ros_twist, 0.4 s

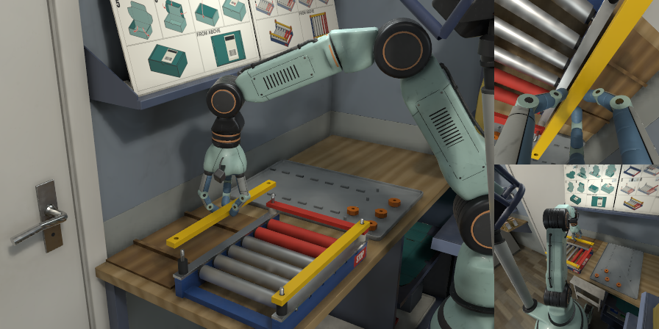R 487 110 977, 6 -1 -100, 98 -18 6, 26, tips 0 -24 146, 16 10 146, -17 10 145. Base. Camera -49 1118 1527, 40 -84 -37, -90 -43 -1

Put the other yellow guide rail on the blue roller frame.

twist: {linear: {x: -0.028, y: 0.006, z: 0.000}, angular: {x: 0.01, y: 0.09, z: 0.00}}
gripper: {position: 0.011}
thumb: {thumb_x: 0.000, thumb_y: 0.000, thumb_z: 0.000}
index: {index_x: 0.000, index_y: 0.000, index_z: 0.000}
middle: {middle_x: 0.000, middle_y: 0.000, middle_z: 0.000}
cmd_vel: {linear: {x: 0.000, y: 0.000}, angular: {z: 0.000}}
